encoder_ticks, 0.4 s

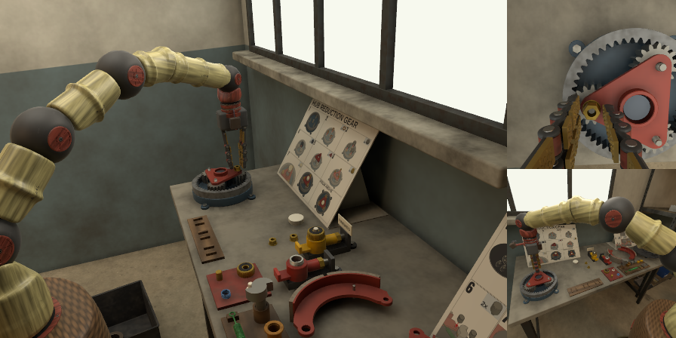R joints -18 48 11 49 0 71 131, 788 240 905, 0 0 -100, -92 39 0, 27. Torso joints 121. Camera 21 -829 1432, 57 73 -39, 76 -64 -8
1848,2597,2177,2601,2047,2859,3533,27,121

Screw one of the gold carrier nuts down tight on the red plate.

1849,2597,2177,2600,2048,2861,2895,27,121
